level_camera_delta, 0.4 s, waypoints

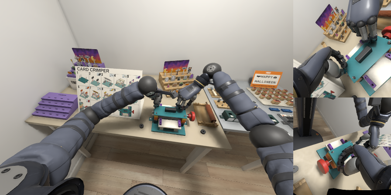R 210 407 371, 0 100 0, -94 -1 -34, 19, tips 16 29 124, 23 63 125, 6 64 125, -10 40 65, -21 39 59. L 59 408 394, 1 100 0, -39 0 -92, 18, tips 14 -30 124, 23 -64 125, 6 -62 124, -10 -40 65, -22 -39 58. Base. Camera 522, 0 67 74, 100 0 0

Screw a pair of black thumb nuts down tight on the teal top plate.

R498501500501537499483t502523492i499492497m500492496r500500496l501500496 L501500501500537501483t504478492i499509497m500507497r500500495l501500496 B500500500
